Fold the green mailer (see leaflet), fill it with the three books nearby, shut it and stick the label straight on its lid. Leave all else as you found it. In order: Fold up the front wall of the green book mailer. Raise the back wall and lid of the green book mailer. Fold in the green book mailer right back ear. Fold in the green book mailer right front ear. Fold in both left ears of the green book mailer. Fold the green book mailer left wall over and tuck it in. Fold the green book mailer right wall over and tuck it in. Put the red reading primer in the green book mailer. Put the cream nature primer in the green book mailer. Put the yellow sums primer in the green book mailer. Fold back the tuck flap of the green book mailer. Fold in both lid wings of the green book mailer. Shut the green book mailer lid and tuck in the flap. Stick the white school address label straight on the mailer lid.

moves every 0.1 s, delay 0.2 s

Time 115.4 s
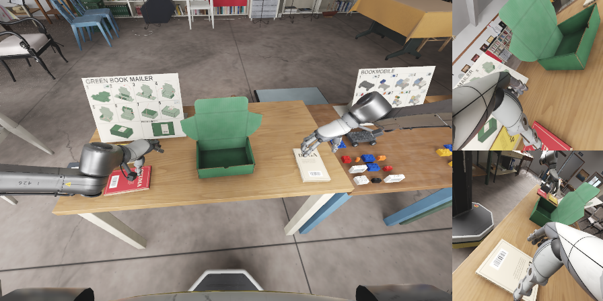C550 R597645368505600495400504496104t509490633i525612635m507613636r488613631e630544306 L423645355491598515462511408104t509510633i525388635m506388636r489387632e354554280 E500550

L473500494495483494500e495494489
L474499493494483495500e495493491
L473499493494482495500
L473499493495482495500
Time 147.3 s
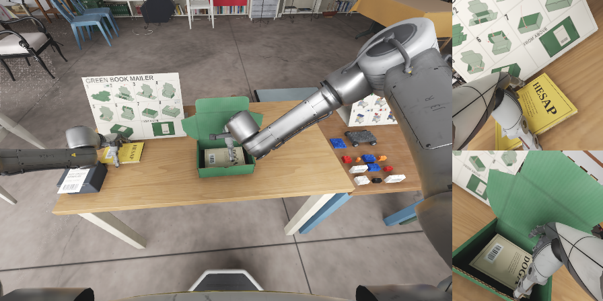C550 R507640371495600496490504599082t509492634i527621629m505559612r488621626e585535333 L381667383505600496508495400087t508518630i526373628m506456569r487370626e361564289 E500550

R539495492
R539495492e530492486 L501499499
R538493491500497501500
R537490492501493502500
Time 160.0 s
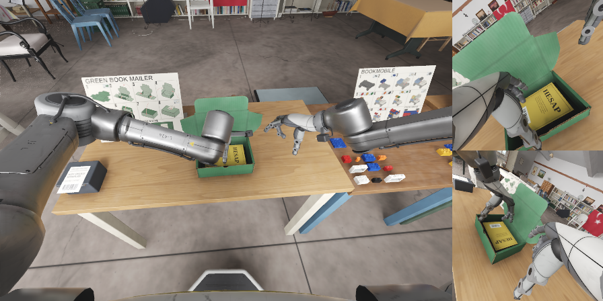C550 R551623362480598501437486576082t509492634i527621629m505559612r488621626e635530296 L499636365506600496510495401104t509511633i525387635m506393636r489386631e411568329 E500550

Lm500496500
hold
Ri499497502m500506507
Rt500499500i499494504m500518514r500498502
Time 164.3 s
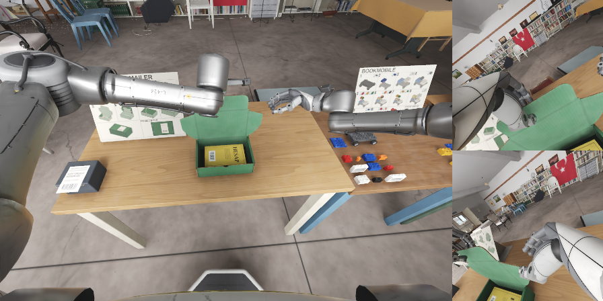C550 R548614400411544487487503599032t515527634i525575635m507575635r489576631e626554308 L495599394503598521512521403020t515469634i525433636m506432636r489431631e411548330 E500550

Lt501496500i500506500m500505500r500505500
Lt501494500i500506500m500506500r500505500
Lt501494500i500506500m500506500r500505500
Lt501495500m500506500r499505500
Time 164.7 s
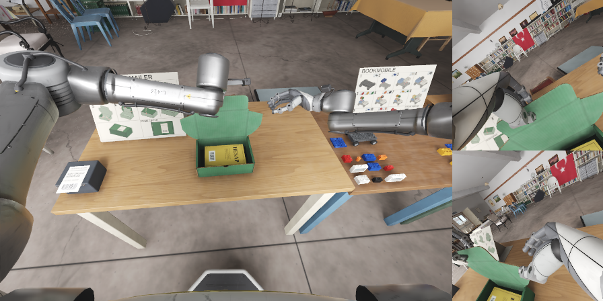C550 R548614400411544487487503599032t515527634i525575635m507575635r489576631e626554308 L495599394503598521512521403010t516465635i525440636m506438636r489437631e411548331 E500550

Lt501494500r499505500
Lt500497499i500503499m500501499r500505500
Lt501491497i499506498m500502498r500506500
Lt501486495i498508497m500503498r500503499
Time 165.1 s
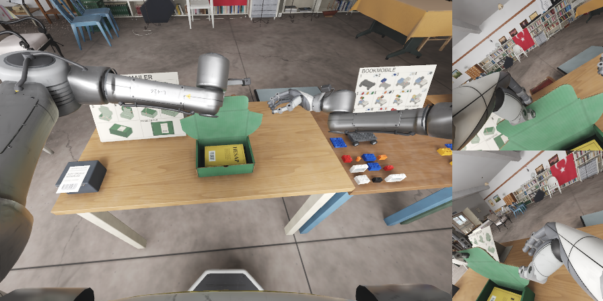C550 R548614400411544487487503599032t515527634i525575635m507575635r489576631e626554308 L495599394503598521512521403001t517460635i525444636m506444636r488443632e411548331 E500550

Lt502484494i498508497m500504498r500504498
Lt502483494i498508497r500505498
L499500496504500501500t501484495r501504498
L499500492512499502500t501485495
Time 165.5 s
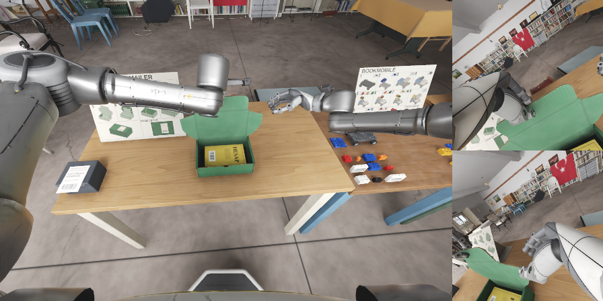C550 R548614400411544487487503599032t515527634i525575635m507575635r489576631e626554308 L495599394503598522511521403000t517459634i525445636m507444635r488444632e411548330 E500550

L500501489517499502500t501485495
L500502487519499501500t501485495r500504498e503516500
L500504486519499501500t501485495e504516500
L501506486519499502500t501485495e508518501
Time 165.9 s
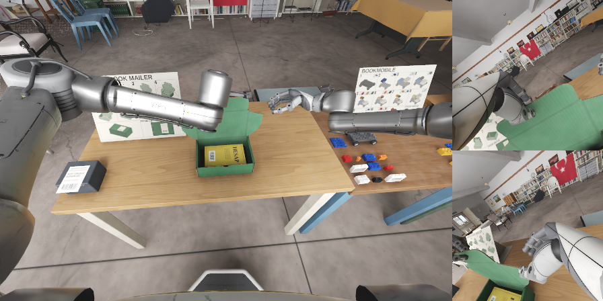C550 R548614400411544487487503599032t515527634i525575635m507575635r489576631e626555309 L495600391500591541511541410000t517460635i524445636m507444635r489443632e410553330 E500550

L501507486519499502500t501485495e510520501
L501509487519498502500t501485495e511521501
L501511489519498502500t501485495i498510496e513521501
L500514492519499502500t501485495r500506497e514523500
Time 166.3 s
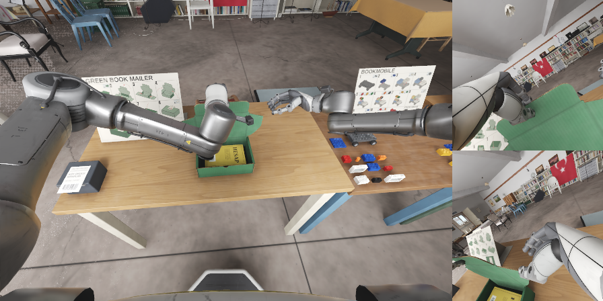C550 R548614401411544487487503599032t515527634i525575635m507575635r489576631e626555309 L496601386497574567511567427000t517459634i525444636m507443635r489442633e414560331 E500550

L500517494519499502500t501486495m499505498e516523500
L500520496519499502500t501486495r500505498
L500522498519498502500t501486495e515532496
L500523500519498502500t501487495r500504498e512541491
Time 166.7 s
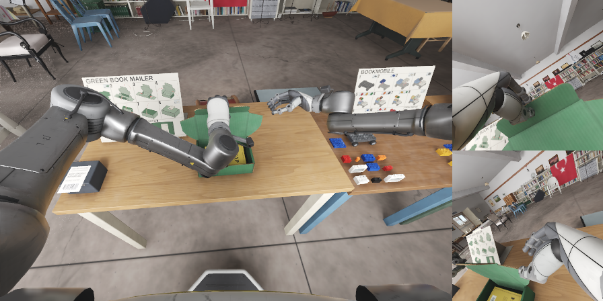C550 R548614401411544487487503599032t515527634i525575635m507575635r489576631e626555310 L496605385494555583510583446000t517457634i525444636m506443636r488442632e419569332 E500550

L499525503519499502500t501487495e510548486
L499530507518499501500t501486495e510549483
L498526508514500501500t501486495r500502499e509539485
L499515504t501485495
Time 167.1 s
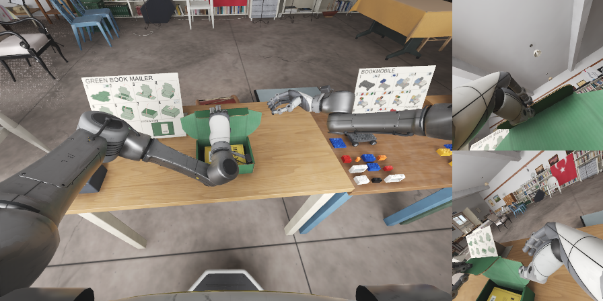C550 R548614401411544487487503599032t515527634i525575635m507575635r489576631e626555309 L496614386491530595508595471000t517459634i525444636m506443636r488443632e424587326 E500550

L499505501501500500500t501485495
R499499499 Lt501485494
Lt502484494
Lt502484494r500501500
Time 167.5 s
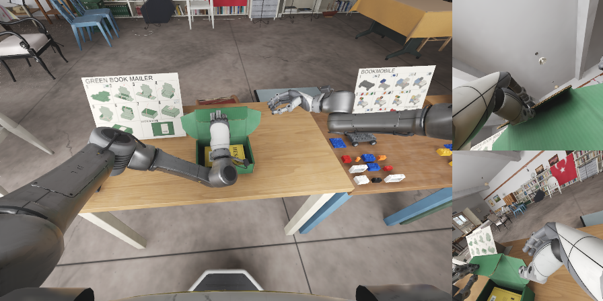C550 R548614401411544487487503599032t515527634i525575635m507575635r489576631e626555309 L496616387491523597507597477000t517460634i525444636m506442636r488442632e425591324 E500550

L499499499500500500500t502484494
Lt502484494
L499501500t501484495r500502499
Lt501485495
